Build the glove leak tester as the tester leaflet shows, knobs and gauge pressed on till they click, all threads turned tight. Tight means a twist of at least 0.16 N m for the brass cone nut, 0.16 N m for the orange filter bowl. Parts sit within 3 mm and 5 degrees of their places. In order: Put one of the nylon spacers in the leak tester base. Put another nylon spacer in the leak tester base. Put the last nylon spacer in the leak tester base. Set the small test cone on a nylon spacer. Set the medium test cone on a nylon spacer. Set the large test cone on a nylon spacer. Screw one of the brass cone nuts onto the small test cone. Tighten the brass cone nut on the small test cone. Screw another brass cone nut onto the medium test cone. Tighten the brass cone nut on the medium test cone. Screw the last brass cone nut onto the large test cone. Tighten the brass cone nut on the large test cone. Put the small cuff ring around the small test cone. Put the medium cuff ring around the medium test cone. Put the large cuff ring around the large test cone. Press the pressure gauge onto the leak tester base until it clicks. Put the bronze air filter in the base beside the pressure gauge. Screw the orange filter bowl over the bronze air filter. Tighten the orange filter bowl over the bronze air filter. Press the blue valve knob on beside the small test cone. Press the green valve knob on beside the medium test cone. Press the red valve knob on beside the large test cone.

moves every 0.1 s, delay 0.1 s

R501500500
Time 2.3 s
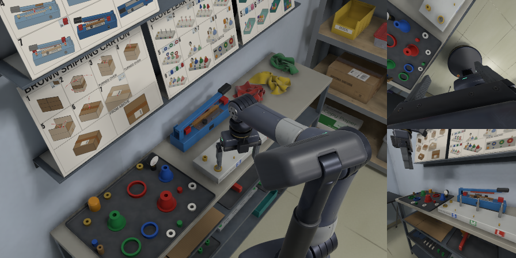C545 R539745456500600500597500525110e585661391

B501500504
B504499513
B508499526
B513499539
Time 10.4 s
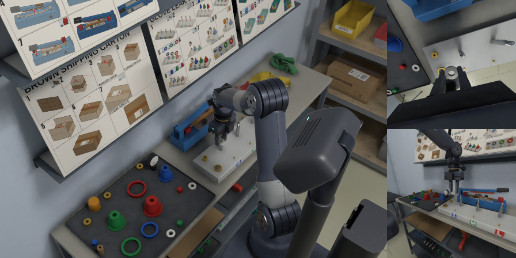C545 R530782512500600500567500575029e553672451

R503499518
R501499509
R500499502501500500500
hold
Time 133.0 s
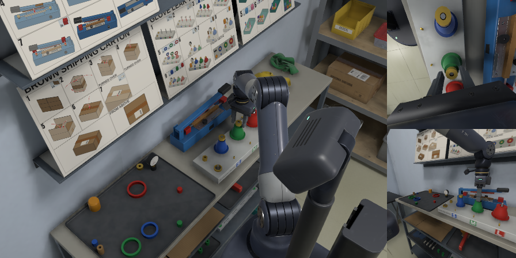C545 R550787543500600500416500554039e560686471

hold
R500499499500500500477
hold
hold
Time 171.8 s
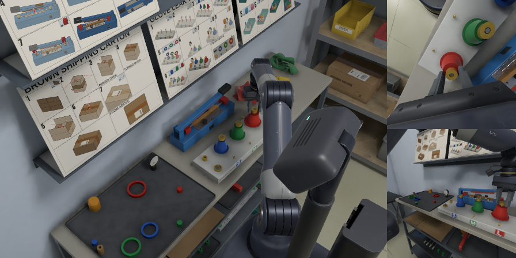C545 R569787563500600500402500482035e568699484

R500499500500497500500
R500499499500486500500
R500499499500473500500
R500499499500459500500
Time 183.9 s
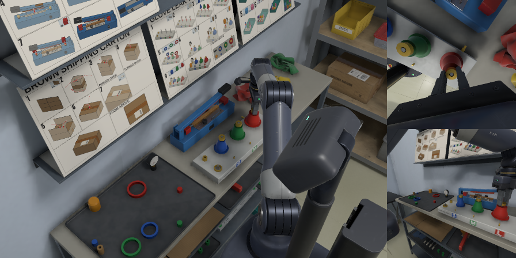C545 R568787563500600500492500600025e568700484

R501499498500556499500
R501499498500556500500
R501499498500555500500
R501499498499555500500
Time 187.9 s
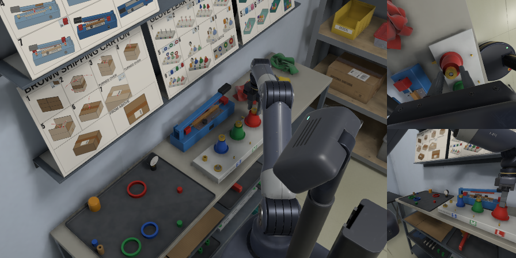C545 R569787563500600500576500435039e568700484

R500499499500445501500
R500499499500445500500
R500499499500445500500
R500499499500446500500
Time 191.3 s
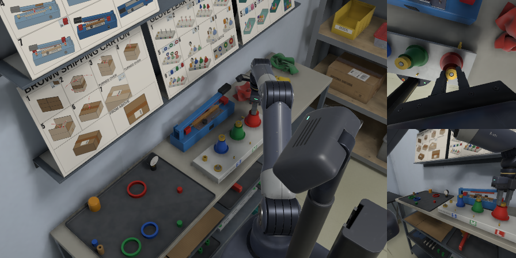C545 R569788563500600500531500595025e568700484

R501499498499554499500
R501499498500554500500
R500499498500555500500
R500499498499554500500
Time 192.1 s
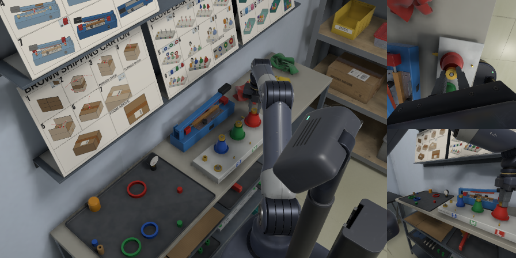C545 R569788564500600500596500471025e568700484

R500499498499555500500
R500499498500555500500
R500499498500554500500
R500499498499555500500
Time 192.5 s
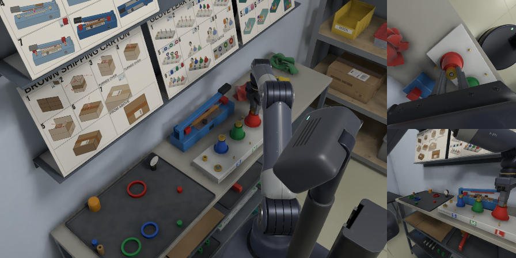C545 R569788563500600501534501406025e568700484

R500499498499554500500
R500499498500555500500
R500499498500555500500
R500499499499555500500
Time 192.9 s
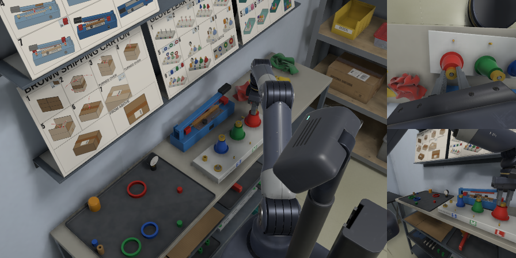C545 R569788563500600501454501411025e568699484

R500499499499552500500
R500499499500544500500
R500499499500534500500
R500499499500521500500
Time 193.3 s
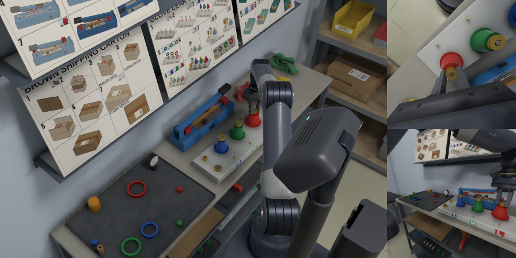C545 R569788563500600500408500461027e568700484

hold
hold
R500499499500501500512
hold
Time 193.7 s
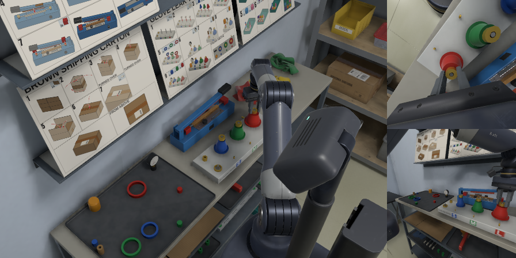C545 R569788563500600500404500471027e568700484

hold
R500499499500501500500
hold
hold
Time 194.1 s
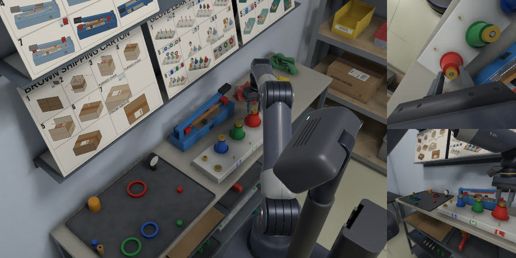C545 R569788563500600500404500472039e568700484

R499493498500499500500
R497486495500496500500
R489484485500487500500
R480486474500478500500
R473486466500470500500
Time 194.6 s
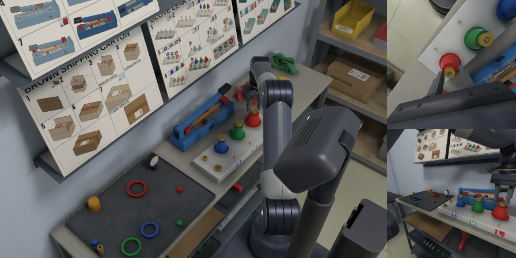C545 R567783560500600500407500463039e567696481

R469485461500464500500
R468485460500463500500
R469485460500463500500
R468485459500463501500
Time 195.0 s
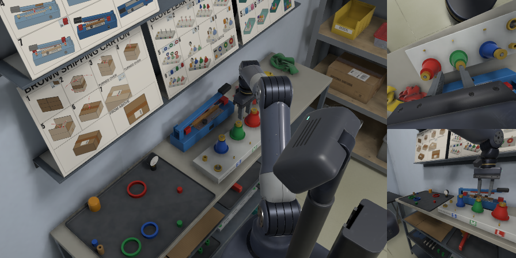C545 R555778547500600500431500427039e561683469

R468486459499463501500
R468488460499463500500
R468490460499463500537
R468495460499463500500
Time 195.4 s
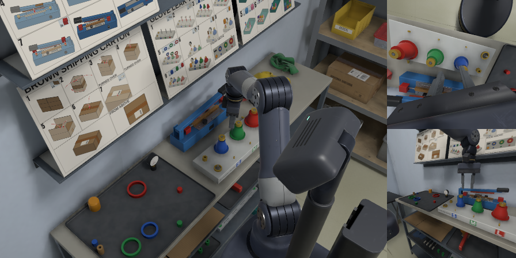C545 R542772529500600500481500402039e557673454

R469500460500463501500
R468505460500462501500
R468510460499463500500
R468514460499463500500
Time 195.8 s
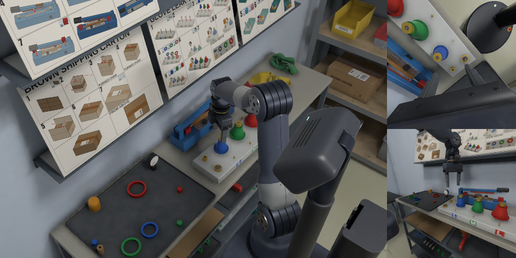C545 R526772509500600501544501410070e553668443

R469515461499464501500
R468516460500463501500
R468516460500462500500
R469516460499463500500
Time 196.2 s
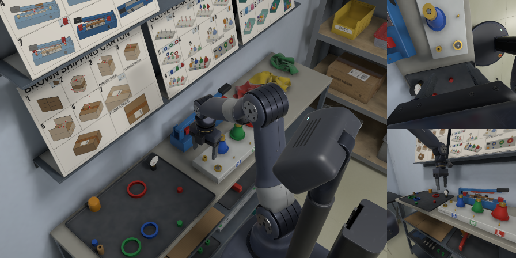C545 R511779491500600500586500448076e549667437

R468516460499463501500
R468516460499462501500
R469516460500463500500
R468517461500463501500
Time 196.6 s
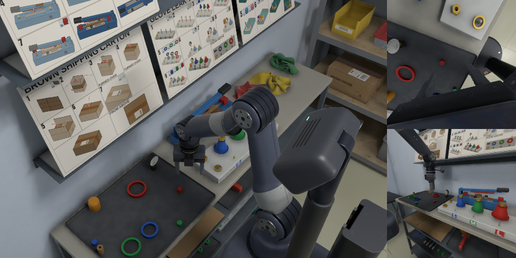C545 R497786474500600500600500503076e542668433

R468517461499463501500
R469516461499464500500
R468516460499463500500
R468516461499463501500
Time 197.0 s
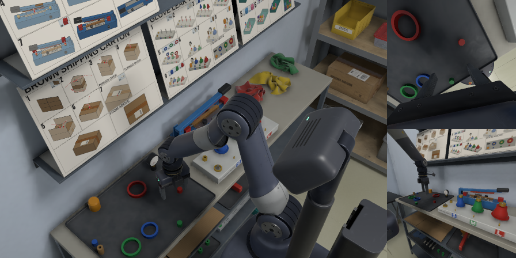C545 R483793456501600500583499556076e531671429

R468516462499464501500
R471515463500466501500
R474513468500469501500
R481509476499477500500
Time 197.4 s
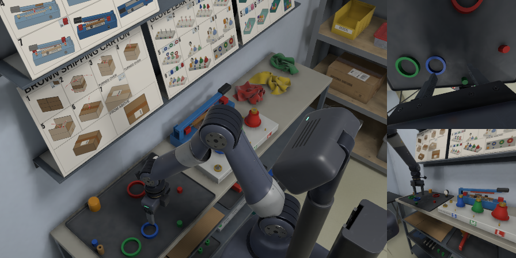C545 R470800439500600501541499591076e520676423

R487506485499485500500
R494503493500493501500
hold
hold
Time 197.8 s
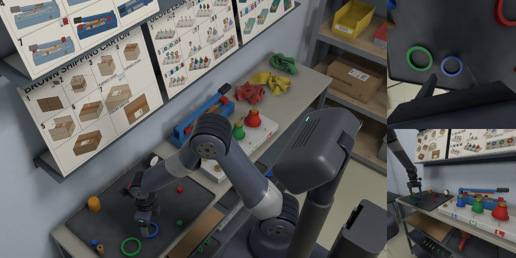C545 R463804431500600500516500599076e514679420

hold
hold
hold
R502499501
R503499502
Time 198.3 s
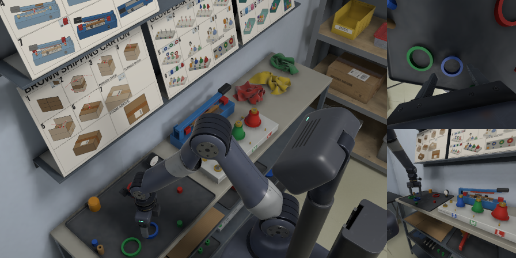C545 R463804431500600500517500599076e515679420

hold
hold
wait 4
R500506500
R500512500
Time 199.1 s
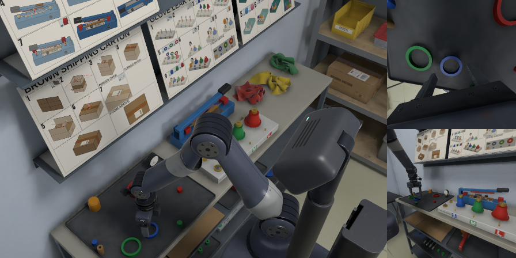C545 R464804432500600500517500599076e515678420

R500517500
R501518500
R501515500
R501511500
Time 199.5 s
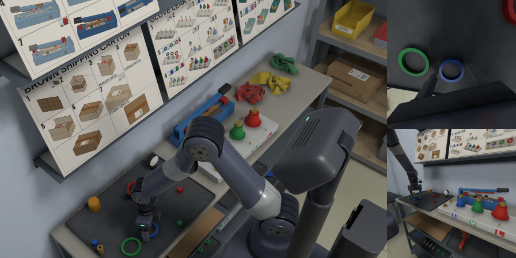C545 R463811431500600500517500599076e510682421

R501506500
hold
hold
R501499501500500500475
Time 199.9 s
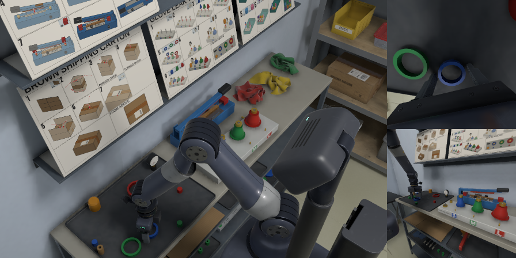C545 R463814431500600500517500599076e508684422

hold
R501499500
hold
hold
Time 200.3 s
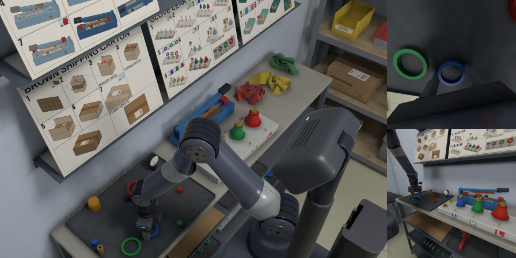C545 R463814431500600500517500599061e508684422

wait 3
R504494504
R509488509500501500500
R518486520499504500500
R525485530500506500500
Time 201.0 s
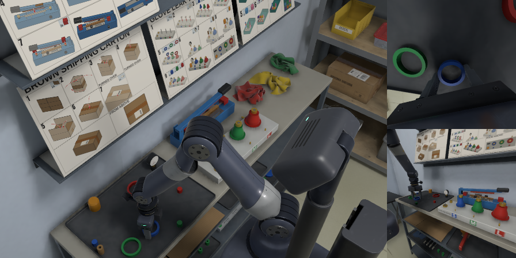C545 R464812433500600500517500599060e510682422

R531484536500507500500
R533484538500507500500
R533484538500507500500
R533483539501507499500
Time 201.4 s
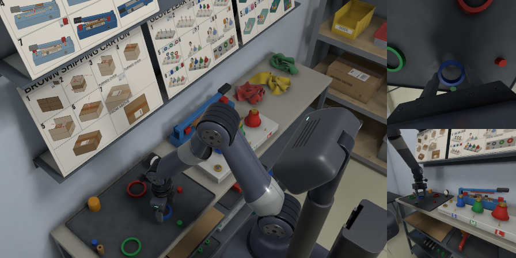C545 R477805448500600499527501596060e521676429

R534483539501508499500
R533484538500508500500
R533484538500507500500
R533483539501507499500
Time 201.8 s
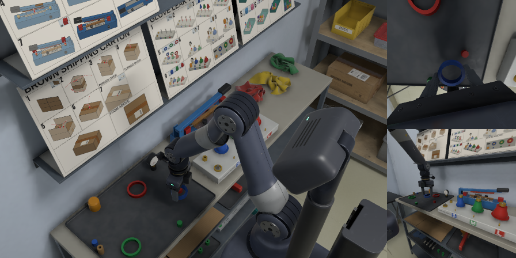C545 R489799463500600500537500593060e533672435

R533484538501507499500
R533484539500507500500
R532484539500508500500
R532483539501508499500
